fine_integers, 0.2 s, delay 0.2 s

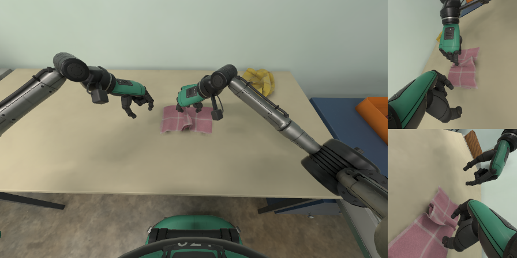R 543 20 833, 34 -2 -94, 1 100 -2, 31, tips 15 14 125, 15 77 126, 7 43 74, -10 40 66, -21 39 60. L 495 185 879, -1 2 -100, -61 79 2, 30, tips 15 -16 124, 15 -77 126, 6 -44 74, -10 -40 66, -21 -39 59. Base. Head 0 45. Camera 148 0 1254, 58 0 -81, 0 -100 0
54292,1974,83338,166,27898,-254,3073,1494,1430,12455,1503,7677,12573,653,4329,7409,-997,4028,6569,-2135,3921,5962,49537,18458,87922,10063,-29684,-298,2952,1505,-1612,12412,1483,-7740,12552,627,-4389,7421,-971,-3979,6617,-2092,-3867,5949,0,0,0,13,7862

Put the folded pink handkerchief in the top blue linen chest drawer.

54376,2499,83107,209,27701,-293,2954,1493,1556,12454,1502,7680,12571,655,4324,7405,-998,4030,6548,-2078,3932,5883,49238,18613,88042,10565,-29508,-302,2808,1507,-1776,12458,1535,-7641,12546,591,-4372,7424,-961,-3989,6572,-2065,-3856,5939,-10,-7,0,18,7861
